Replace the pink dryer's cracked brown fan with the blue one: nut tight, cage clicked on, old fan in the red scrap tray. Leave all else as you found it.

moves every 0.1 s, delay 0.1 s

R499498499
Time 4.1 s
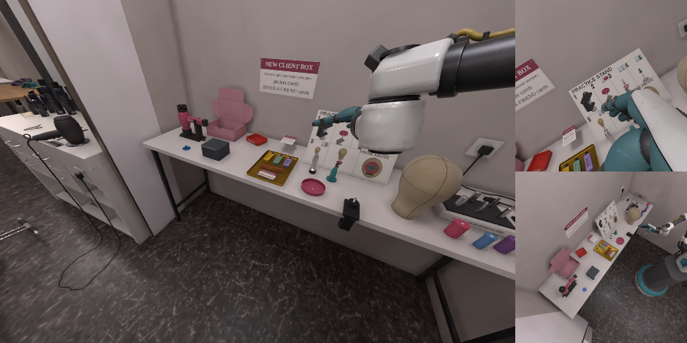C536 R554535362461541582589495545096t515488623i521606624m504606625r487607622l472604602e590485252 E481529

R499496498
R499492498e503496500
R499486498501500500500e501488499
R499479498e500480500
R499475497e499477499
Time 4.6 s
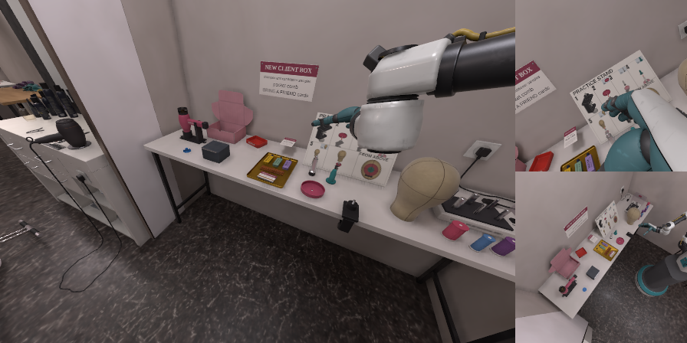C535 R553534363461540583589495545096t515488623i521606624m504606625r487607622l472604602e589486253 E481529

R499471498e499474498
R499469498e500474497
R499470499e501475498
R500471497501500500500e503477497
R500473496e505478497
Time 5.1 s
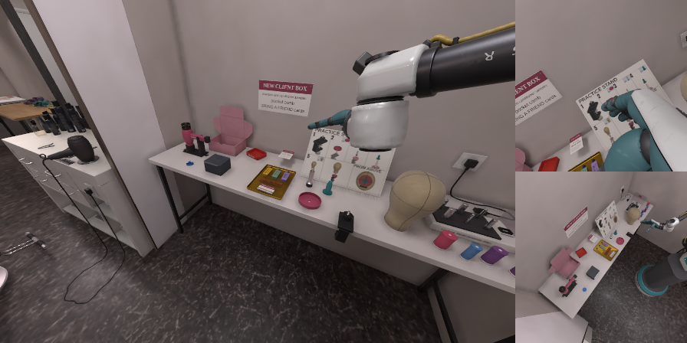C533 R552533367460540583589495545096t515488623i521606624m504606625r487607622l472604602e585486256 E481529

R500471495501500501500e506479495
R500470495502500501500e507479495
R501468494e507479494
R500468494502500500500e507478494
R500469495e506478495
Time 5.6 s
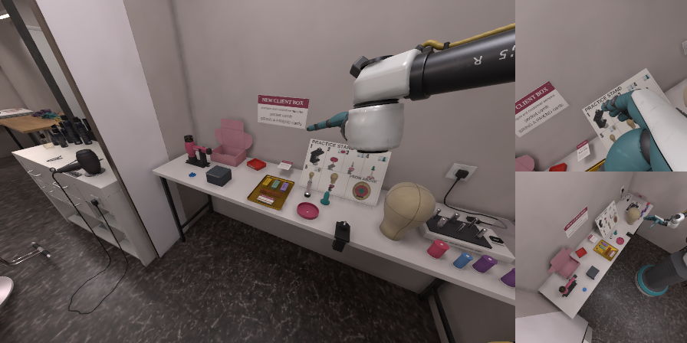C531 R551532369460538583589495545096t515488623i521606624m504606625r487607622l472604602e584487257 E481529

R500470495501500500500e506479496
R500470496501500500500e507479496
R500470496e506479496
R499472497501500501500e505479497
R499472497e505479497
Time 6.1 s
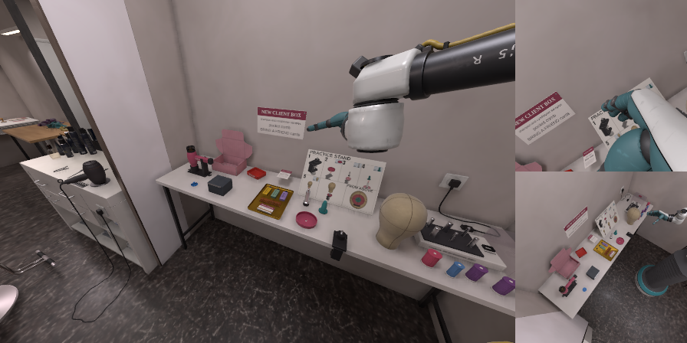C530 R551529370460536584589494545096t515488623i521606624m504606625r487607622l472604602e584487257 E481529

R499473497501500500500e505479498
R499472498e505479498
R499475498501500500500e505480500
R498477499e505480501
R498481499e505481503
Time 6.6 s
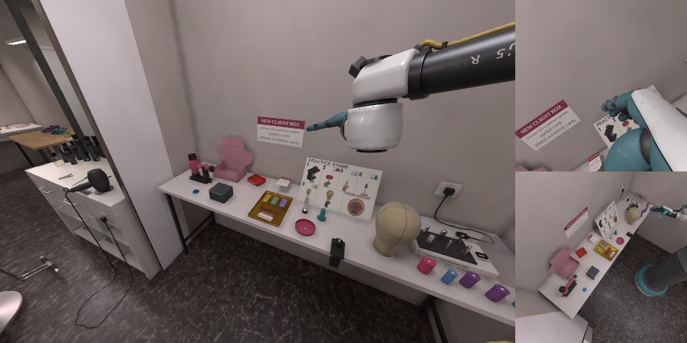C529 R551528370460535585589494545096t515488623i521606624m504606625r487607622l472604602e584487257 E481529

R498485500e505484504
R498492500e505492503
hold
hold
hold
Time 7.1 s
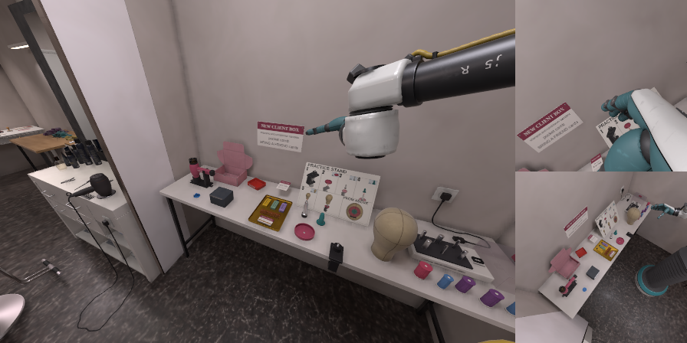C529 R550531371459535585589494545096t515488623i521606624m504606625r487607622l472604602e584486258 E481529

hold
hold
hold
B502500500
B505501501
B509502502
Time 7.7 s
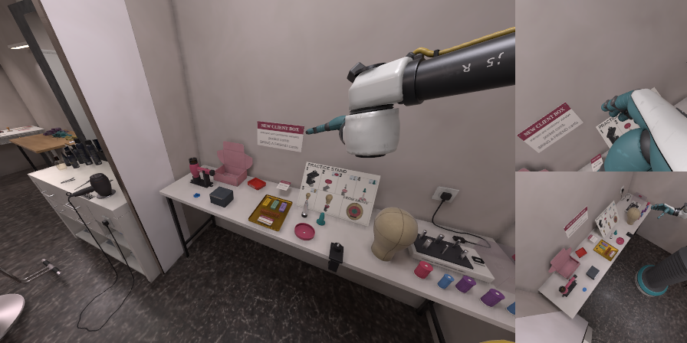C529 R550530371459534585589494545096t515488623i521606624m504606625r487607622l472604602e584486258 E481529

R497499502 B512503503
B516504504
B519504505
B522505505
B526506506
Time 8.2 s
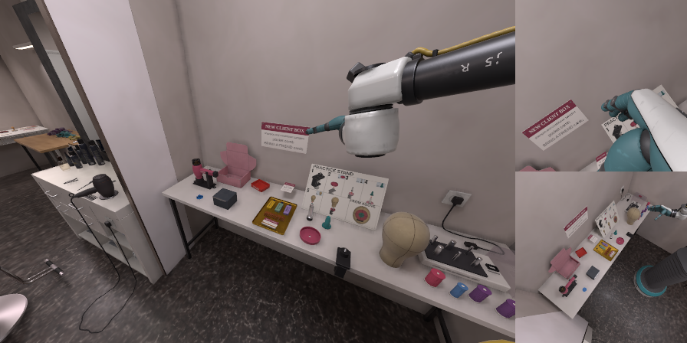C529 R550530371460534585589494545096t515488623i521606624m504606625r487607622l472604602e584486257 E481529

B529506506
B532507507
B535508508
B538509509
B540509509
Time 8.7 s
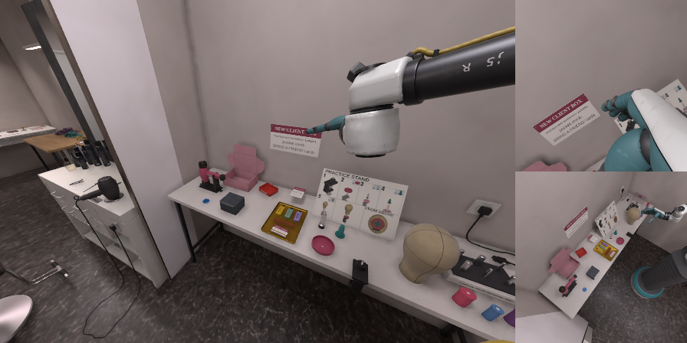C529 R550530371459534585589494545096t515488623i521606624m504606625r487607622l472604602e584486256 E481529

B543509510
B545510510
B546510511
B548511511
B551512512
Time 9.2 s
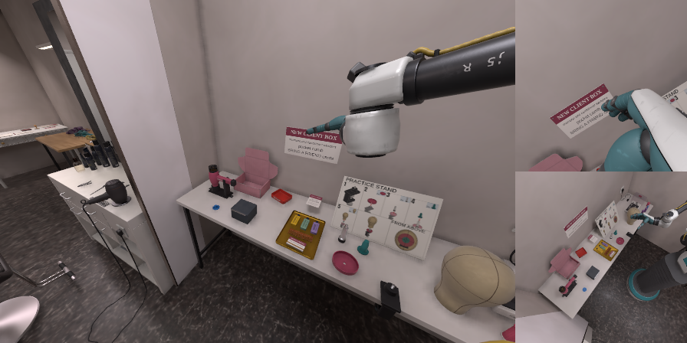C529 R550530371459534585589494545096t515488623i521606624m504606625r487607622l472604602e585486255 E481529

B552512512
B553512512
B554512512
B556513513
B556513513
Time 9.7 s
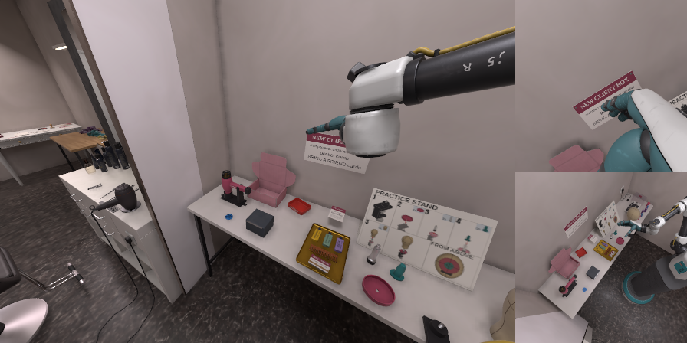C529 R550530370460535585589494545096t515488623i521606624m504606625r487607622l472604602e585486255 E481529

B557513513
B556513513
B556513513
B557513513
B556512513
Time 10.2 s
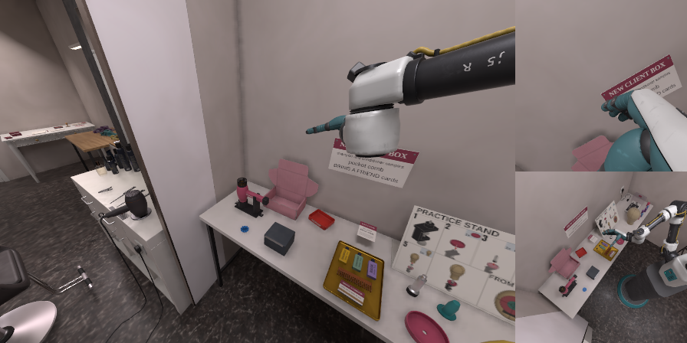C529 R550530370460535585589494545096t515488623i521606624m504606625r487607622l472604602e585486254 E481529

B556512513
B554512512
B553512512
B552512512
B551512512
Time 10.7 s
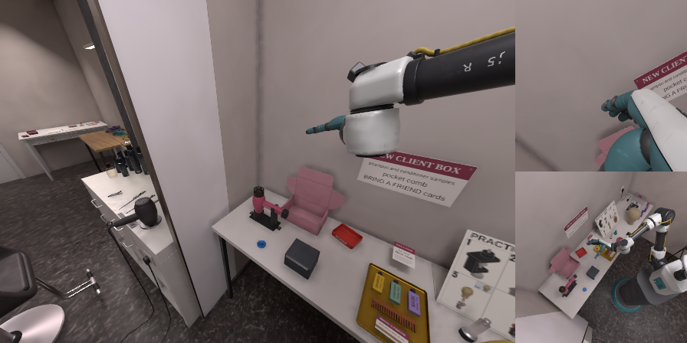C529 R551530370460535585589494545096t515488623i521606624m504606625r487607622l472604602e585486254 E481529

B549511511
B548511511
B544510510
B543510510
B540509509
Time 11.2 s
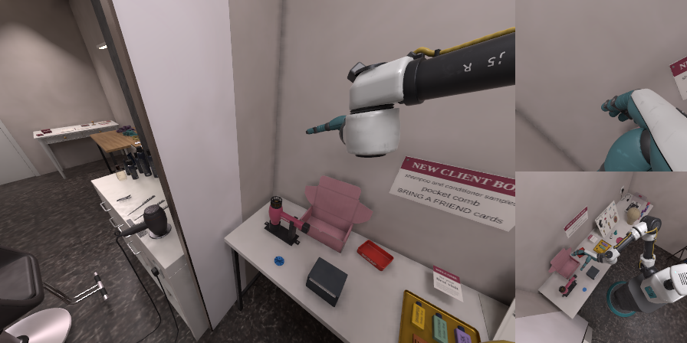C529 R551530370460535585589494545096t515488623i521606624m504606625r487607622l472604602e585486255 E481529

B537508509
B535508508
B532507507
B529506506
B526505506
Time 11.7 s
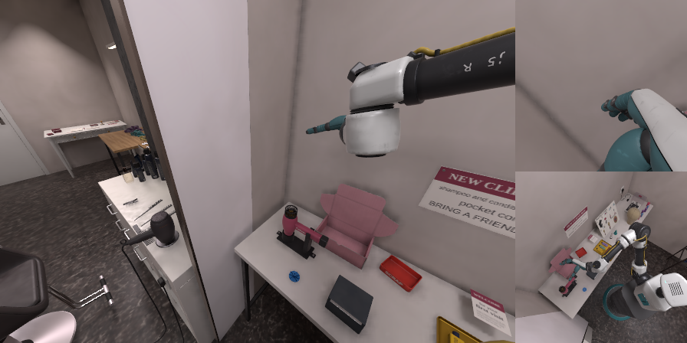C529 R551530370460535585589494545096t515488623i521606624m504606625r487607622l472604602e585486255 E481529

B522505505
B519505505
B516504504
B513503503
B509502502
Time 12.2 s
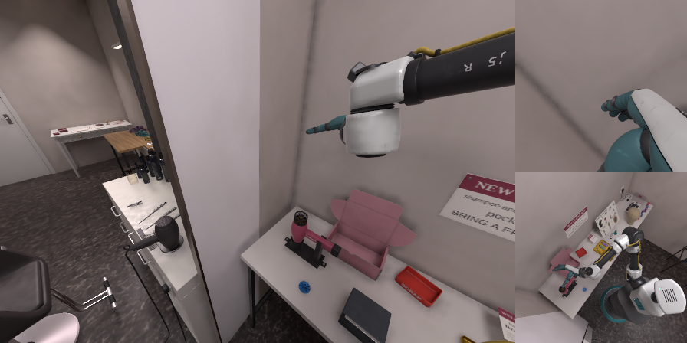C529 R551530370460535585589494545096t515488623i521606624m504606625r487607622l472604602e585486256 E481529

B505501501
hold
hold
hold
hold
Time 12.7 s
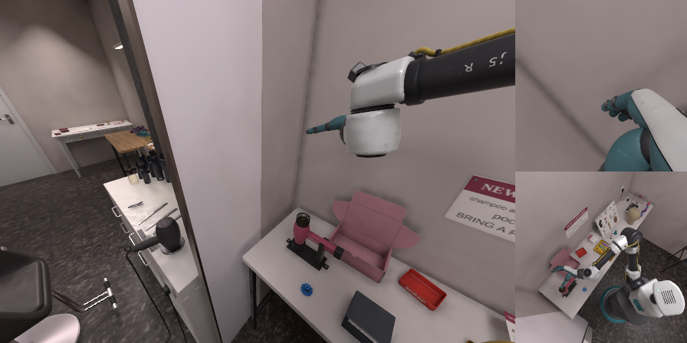C529 R551530370459534585589494545096t515488623i521606624m504606625r487607622l472604602e584486257 E481529

hold
hold
hold
hold
hold
E497502
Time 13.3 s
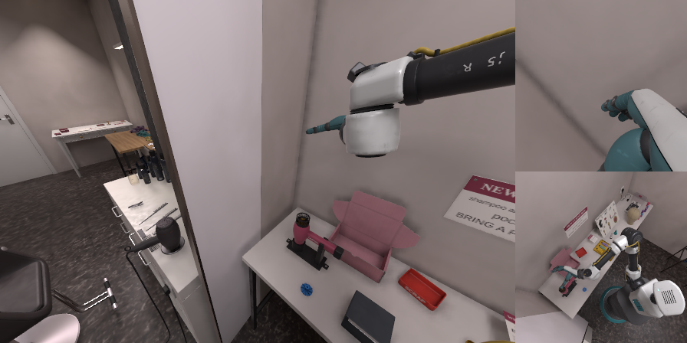C529 R551530371460535585589494545096t515488623i521606624m504606625r487607622l472604602e584486257 E481529

E479515
E449535
E420554
E407563
E417556
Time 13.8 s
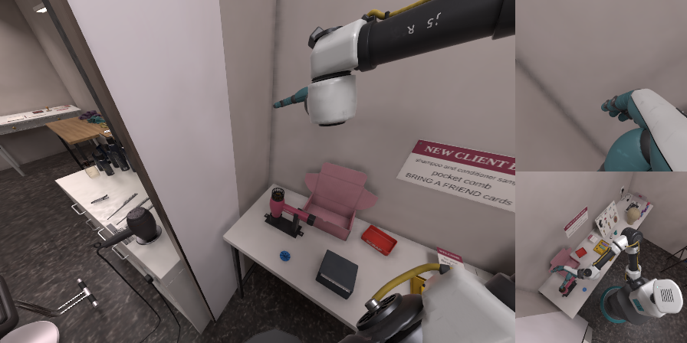C537 R519526379443534574578494563096t515488623i521606624m504606625r487607622l472604602e575482275 E469537

E446537
hold
hold
hold
hold
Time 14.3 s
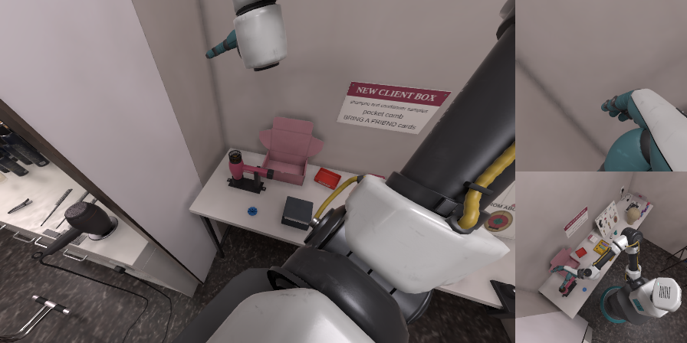C547 R482522381427534559561494579096t515488623i521606624m504606625r487607622l472604602e561479293 E455547

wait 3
Rr500498500
Ri501500500m501500500r500475500l501490505
Ri502500500m502500500r501445484l504460505
Rr502440459l507438484
Ri502500500r503460446l506447457
Rr501486460l503473455
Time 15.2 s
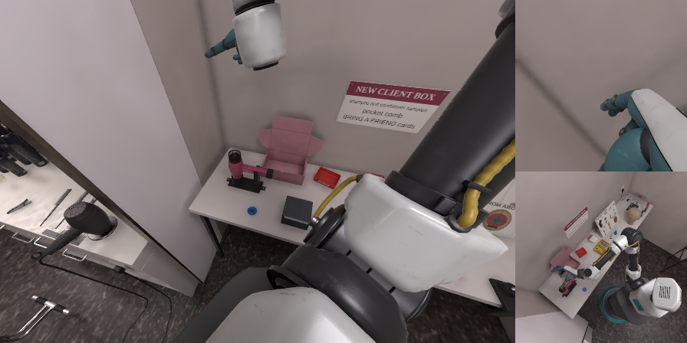C547 R482522381427534558561494579096t515488623i523605624m506606625r489546595l477552600e561478293 E455547

Rr501498482l500496471
Rr500500495l500500493
Rl501500498
R498501499499500500500l501500498
R496505498497499501500l501500498
R494512496494498502500
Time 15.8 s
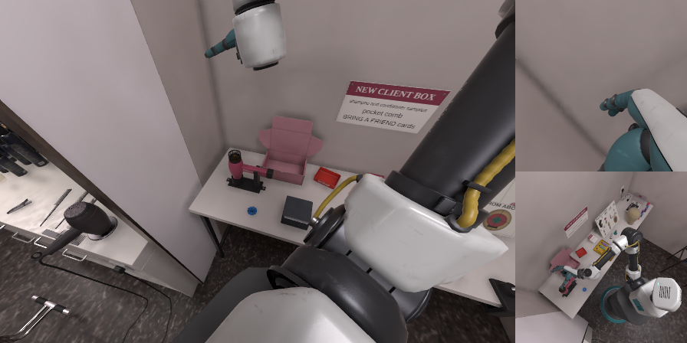C547 R482523381427535558561495579096t515488623i524605624m506606625r490540566l479538561e561479294 E455547

R492519494491497504500l500501499
R490525491488496506500
R487529489484495507500
R483533485481493509500
R480535481479492511500
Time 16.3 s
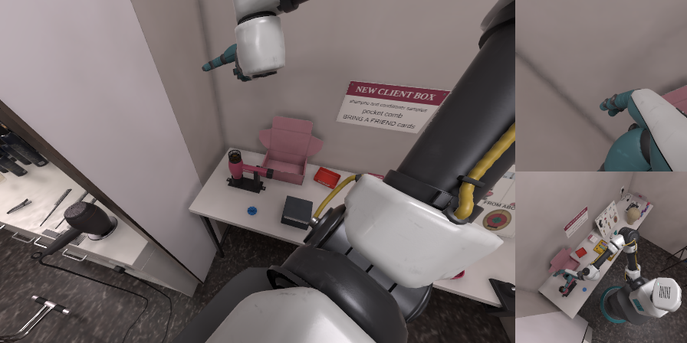C547 R478533377421538548556512582096t515488623i524605624m506606625r490540566l479539560e564482299 E455547

R477536476477492513500
R475533473475491515500
R473529469473491518500
R471523467472490521500
R471516467472491523500
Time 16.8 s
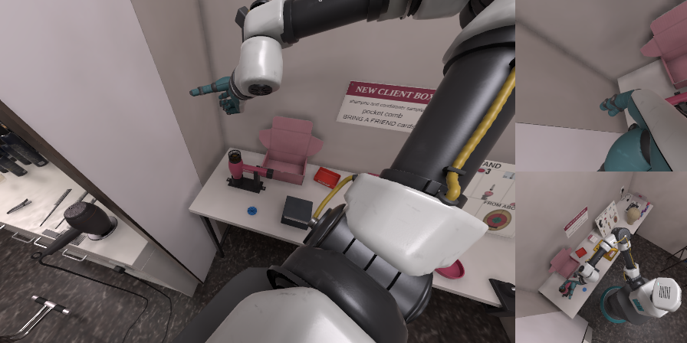C547 R467549365408532522537555575096t515488623i524605624m506606625r490540566l479539559e569493310 E455547

R472508468471492525500
R473500471470494527500
R476493476470496529500
R481487484470499531500
R487483494470502532500
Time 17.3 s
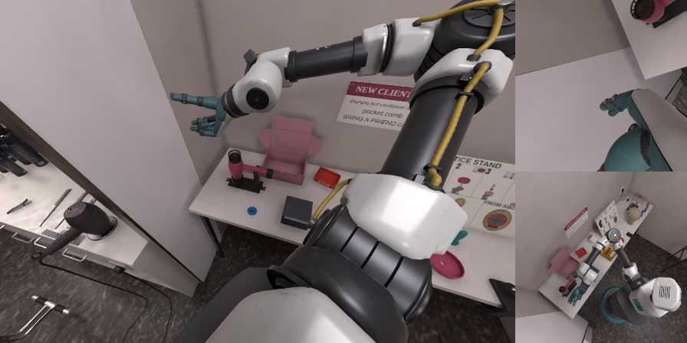C547 R455551350400496504498592539096t515488623i524605624m506606625r490540566l479539559e576513321 E455547

R493482504469505532500
R499484515470508530500
R505489524469511529500
R511497532469513527500
R516506537469515525500e505567496
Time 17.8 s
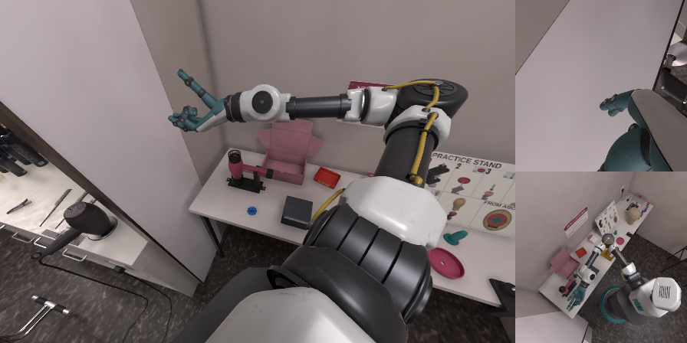C547 R453543355416454528451587495096t515488623i524605624m506606625r490540566l479539559e581540327 E455547

R519517540469517522500e503563490
R522527540469518518500e502559489
R523537537469517515500e500556486
R522545533470517513500e499550482
R521552527471516510500e498546480
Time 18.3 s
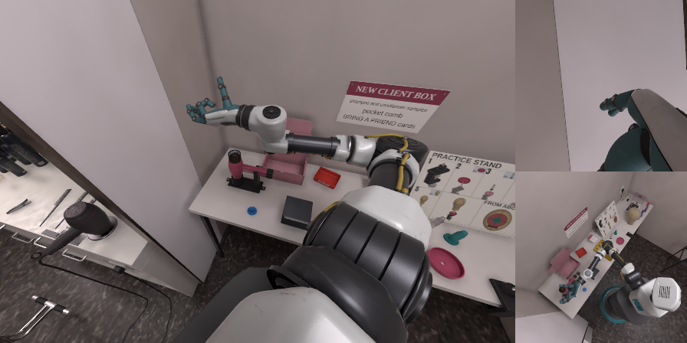C547 R465552376447456572420555475096t515488623i524605624m506606625r490540566l479539559e583569323 E455547

R520556521471515508500e497543480
R517557514472513506500e496538479
R514556507474511504500
R511553502477509503500
R508548498479507502500
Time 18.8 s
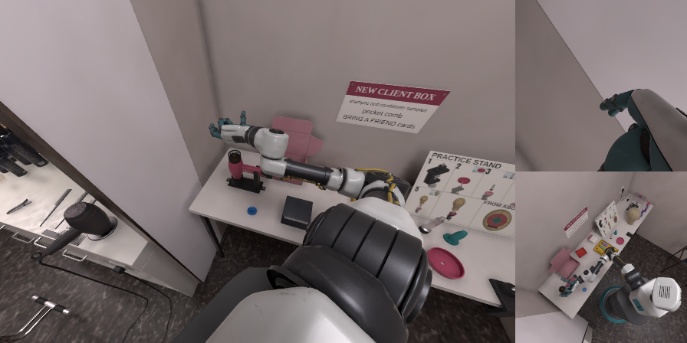C547 R476581386470491595409532474096t515488623i524605624m506606625r490540566l479539559e581589313 E455547

R506543495481506501500
R504535493485504501500
R502529493488503501500
R501521495491502500500
R500513496494501500500
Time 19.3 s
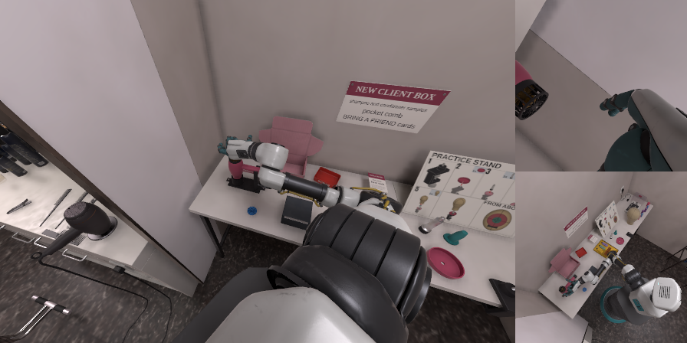C547 R480602384479518596406522475096t515488623i524605624m506606625r490540566l479539559e579599306 E455547

R499505498497501500500
hold
hold
hold
hold
hold
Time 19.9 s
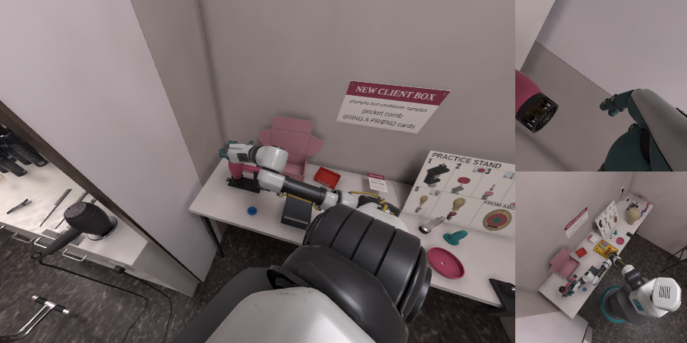C547 R480606384480523595405520475096t515488623i524605624m506606625r490540566l479539559e578601304 E455547

R497498499
hold
R497498498
hold
R498499499
hold
R498499501499500500500t500504501i500494501m500495500
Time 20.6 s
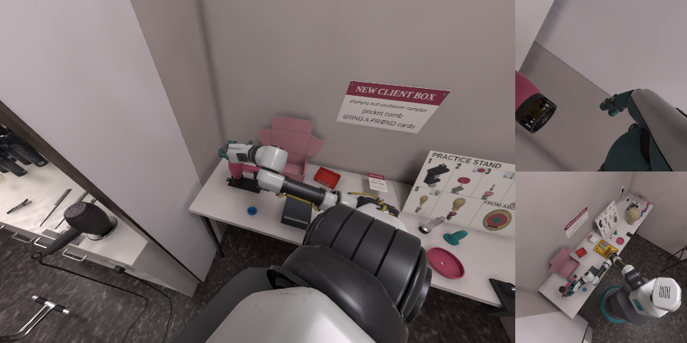C547 R480606383480523595405520475096t515488623i524605624m506606625r490540566l479539559e578602304 E455547

R496503506492502500500t500512501i500487501m500488500
R493507512484505501500t500511501i500493501m500488500
R490511519476507502500t500506500i500495500m500495500
R488514523472508502500t500502500i500501500
R488516526468509502500t500512501i499492500m500494500r500500499l500500499
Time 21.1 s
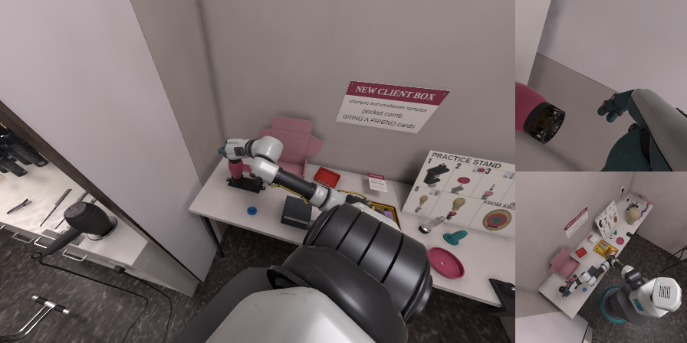C547 R478609388485540590404515477081t515499624i524596626m506595625r490540566l479539559e570606307 E455547

R487518527467510503500t500503500i500498500m500497500r500500501l501500500
R489520522472508504500t500515501i500494501m500493500r500500499l500500499
R492524517478506503500t500496500i500502500m500501500r500500501l500500501
R496526509487504502500
R499525503t500492499
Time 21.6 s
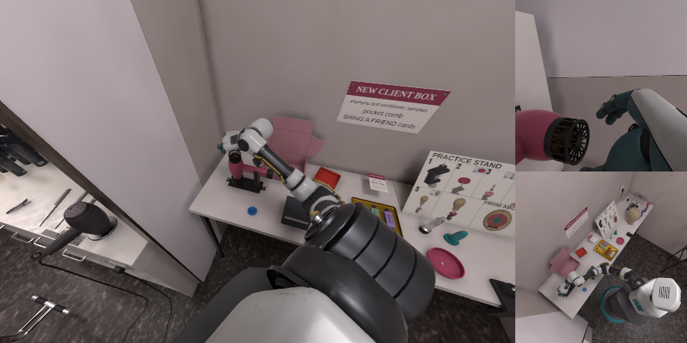C547 R474622399493579561401501488068t515507625i524591626m506591625r490540566l479539559e550609317 E455547

R500522498
R500519498
R500510498500500500500
R500504499
hold
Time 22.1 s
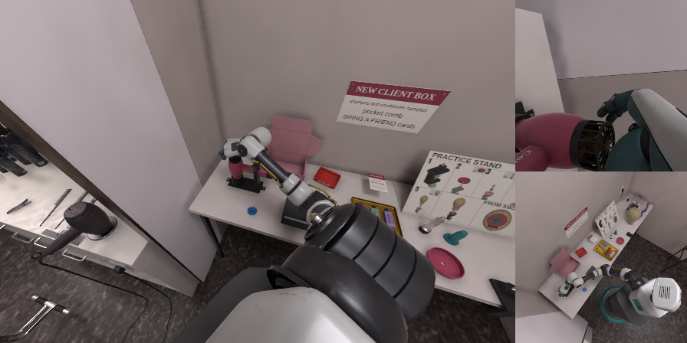C547 R474632399493580559401500489076t515501624i523593626m506592625r490540566l478539560e547612314 E455547

hold
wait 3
R501497498
hold
hold
hold
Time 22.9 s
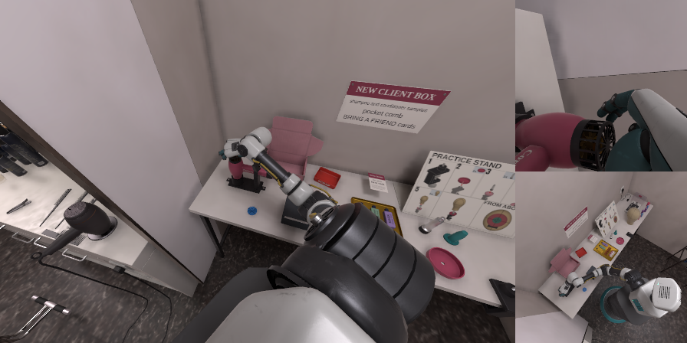C547 R474632399493580559401500489076t515501624i523593626m506592625r490540566l478539560e547611314 E455547

Rt500505500i500497500m500495500
hold
Rt500505500i500497500
Rt500505500i500497500m501495500
Rt500505500i500497500m501495500
Ri500497500m500495500
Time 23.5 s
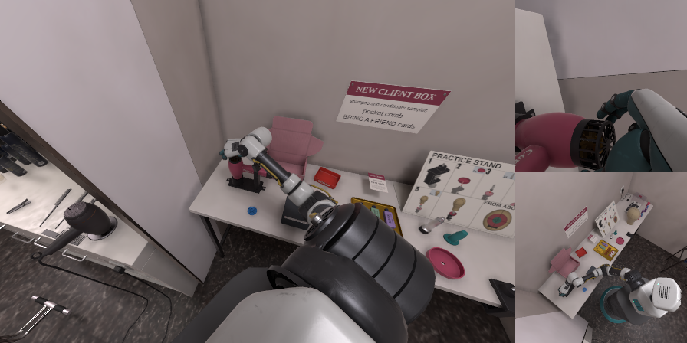C547 R474632399493580559401500489066t515507624i523589626m506587625r490540566l478539560e547611314 E455547

Rt500504500i500496500m500495500
Rt500499500m500495500
Rt500499500i500496500m500495500
Ri500496500m500500499
Ri500496500m500501500
Ri500496500
Ri500499500
